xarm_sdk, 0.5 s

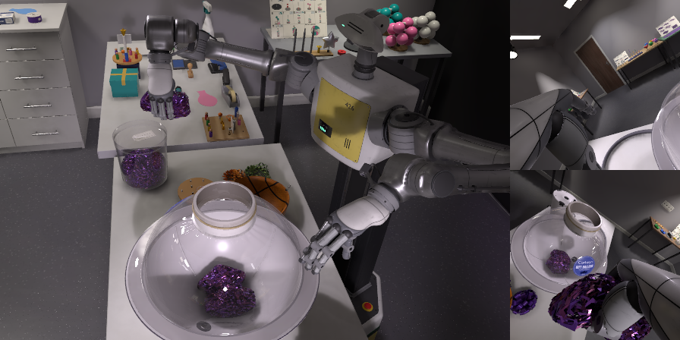R 616 -223 508, -10 -20 -97, 52 82 -22, 10, tips 15 31 135, 26 59 136, 7 57 135, -11 54 132. L 596 434 507, 38 0 -93, -93 0 -38, 104, tips 9 10 133, 25 -112 135, 6 -113 135, -11 -113 131. Base. Camera 1102 822 1204, -49 -62 -62, -81 59 5
right.set_servo_cartesian([615.9, -223.3, 507.7, -167.1, 1.3, 147.7])
right.set_gripper_position(85)
right.move_thumb(15.3, 31.3, 134.8)
right.move_index(25.6, 58.9, 136.4)
right.move_middle(6.6, 56.8, 135.0)
right.move_ring(-11.4, 53.6, 131.9)
left.set_servo_cartesian([596.5, 433.7, 506.7, -157.9, 0.1, -90.0])
left.set_gripper_position(850)
left.move_thumb(8.8, 9.9, 133.1)
left.move_index(24.9, -112.4, 134.9)
left.move_middle(6.5, -112.6, 135.3)
left.move_ring(-11.4, -113.2, 131.3)
base.move(0.0, 0.0, 0.0)

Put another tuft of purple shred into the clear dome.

right.set_servo_cartesian([623.0, -101.1, 539.4, -167.6, -0.1, 130.9])
right.set_gripper_position(0)
right.move_thumb(15.9, 37.0, 133.8)
right.move_index(24.8, 55.3, 135.3)
right.move_middle(6.6, 57.4, 135.0)
right.move_ring(-11.3, 51.6, 131.1)
left.set_servo_cartesian([596.5, 434.1, 506.5, -157.9, 0.1, -90.0])
base.move(0.1, 0.0, 0.0)
